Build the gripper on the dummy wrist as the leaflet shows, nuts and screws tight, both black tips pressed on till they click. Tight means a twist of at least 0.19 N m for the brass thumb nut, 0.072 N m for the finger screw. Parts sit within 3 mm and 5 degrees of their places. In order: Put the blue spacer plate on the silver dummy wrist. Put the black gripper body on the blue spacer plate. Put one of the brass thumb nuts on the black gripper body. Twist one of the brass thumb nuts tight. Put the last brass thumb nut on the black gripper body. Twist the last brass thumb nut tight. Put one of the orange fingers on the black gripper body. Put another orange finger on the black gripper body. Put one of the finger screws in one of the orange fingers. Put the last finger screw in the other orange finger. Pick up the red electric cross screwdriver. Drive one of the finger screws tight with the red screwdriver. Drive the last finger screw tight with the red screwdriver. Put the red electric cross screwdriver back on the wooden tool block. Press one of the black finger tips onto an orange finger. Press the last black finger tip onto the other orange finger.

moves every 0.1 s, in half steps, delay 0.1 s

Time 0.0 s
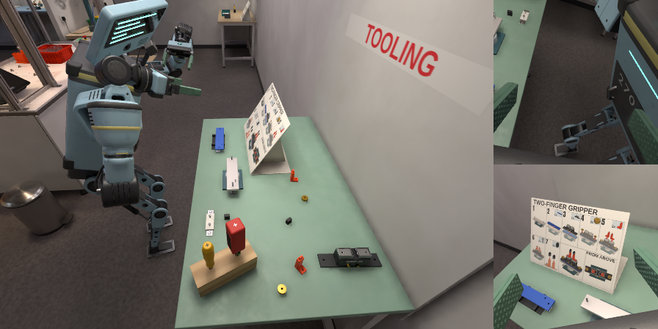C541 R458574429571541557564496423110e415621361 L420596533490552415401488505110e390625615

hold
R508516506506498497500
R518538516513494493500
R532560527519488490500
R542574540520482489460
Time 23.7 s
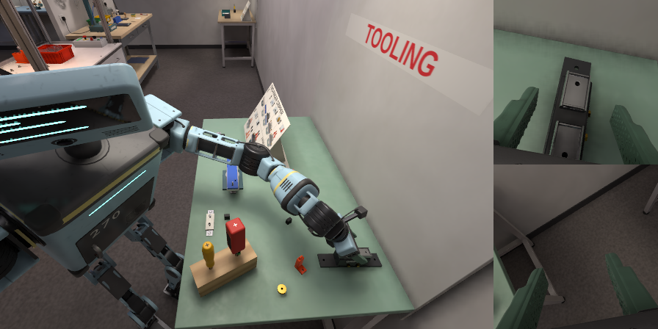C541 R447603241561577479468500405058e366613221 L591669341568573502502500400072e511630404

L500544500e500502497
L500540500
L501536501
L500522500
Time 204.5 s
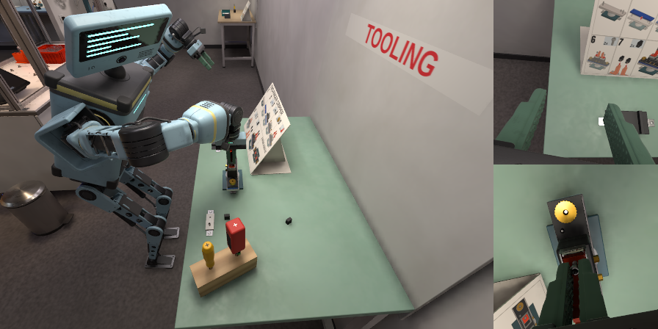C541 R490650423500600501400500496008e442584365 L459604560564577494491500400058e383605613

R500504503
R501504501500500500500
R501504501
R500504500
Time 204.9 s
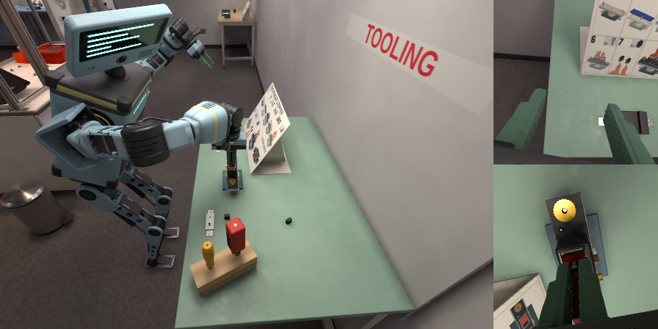C541 R490651424499600501400499495008e442584365 L459604560564577494491500400058e383605613

R500506500
R500508500
R500508500
R500510500
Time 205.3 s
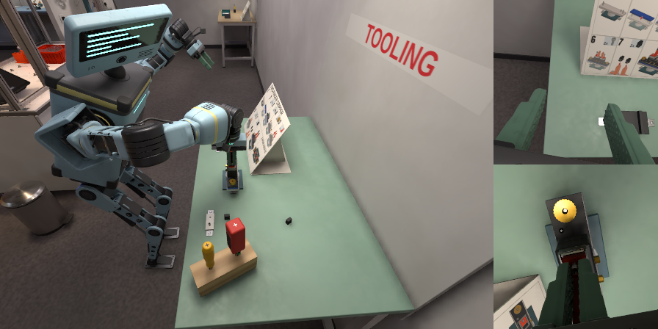C541 R490652424499600501400499496008e443585365 L459604560564577494491500400058e383605613

R500512500
R499512501
R500500500
hold
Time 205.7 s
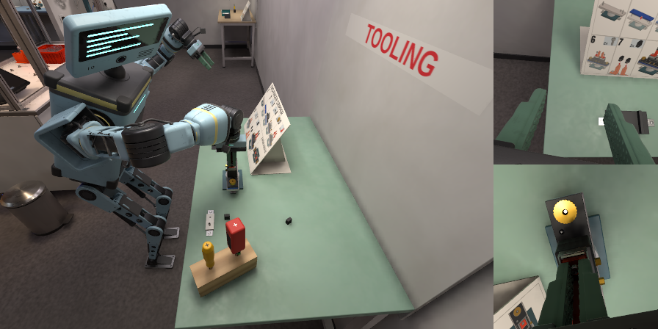C541 R490653424500600501400500496008e443585365 L459603560564577494491500400058e383605613

hold
hold
hold
hold
R500500500500500500510
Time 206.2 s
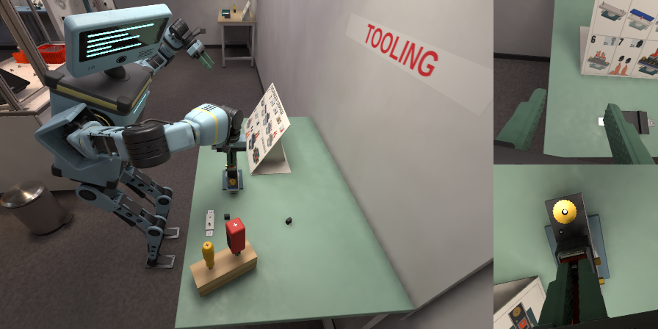C541 R490653424499600501400499496008e443585365 L459604560564577494491500400058e383605613

R499500501500500500506
hold
hold
R500490497500498500500
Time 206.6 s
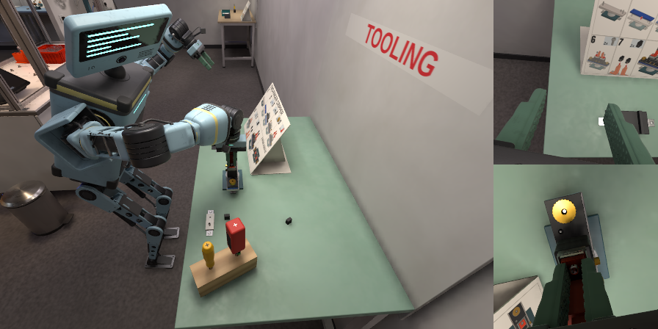C541 R490653424499600501400499496014e443585365 L459604560564577494491500400058e383605613

R499470493500492500500
R495464486500482500500
R490480479500472500500
R489496472500466500508
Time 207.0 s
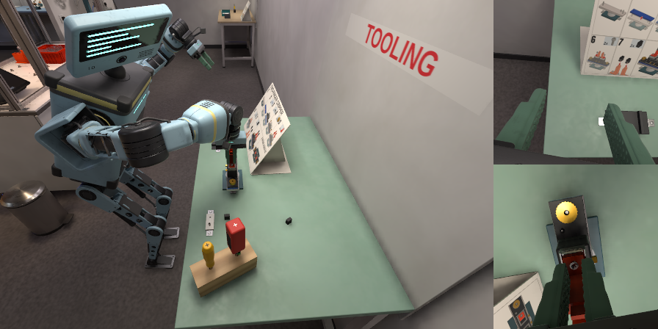C541 R489648422499600501401499488014e441584364 L459604560564577494491500400058e383605613

R486502469500464500500
R486502469500464500500
R486504469500462500500
R486506469500462500500
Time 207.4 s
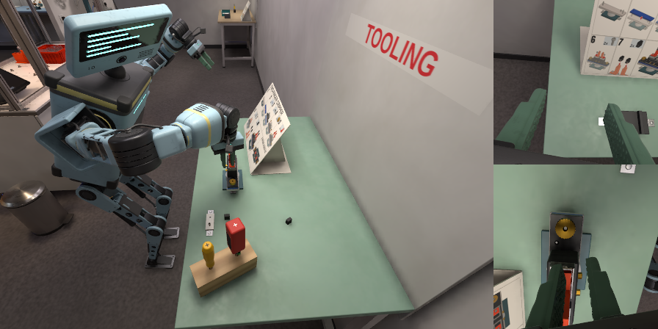C541 R486648416499600501407500463022e438585358 L459604560564577494491500400058e383605613

R486510469499464501500
R486512466499464501500
R486512466500464500500
R486514466500464500500e478506474
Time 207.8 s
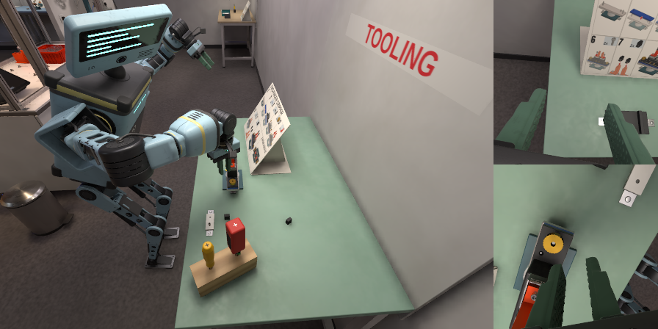C541 R483650409499600500422499438022e434588352 L459604560564577494491500400058e383605613

R486516466500462500500
R486516466500462500500
R484518466500464500500
R485520464500464500500
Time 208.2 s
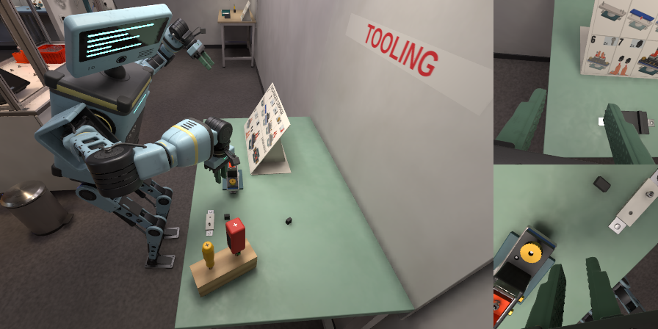C541 R480653401499600500443500418022e429590346 L459604560564577494491500400058e383605613

R485522464500464500500
R485522464500464500500
R485520464500464500500
R485520464500464500500
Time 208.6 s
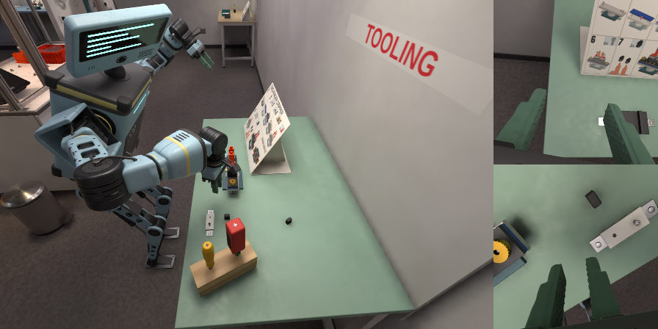C541 R477658393499600500468500405022e424594340 L459604560564577494491500400058e383605613

R486520466500462500500
R485522467500462500500e472508483
R485520467500464500500
R485520467500464500500
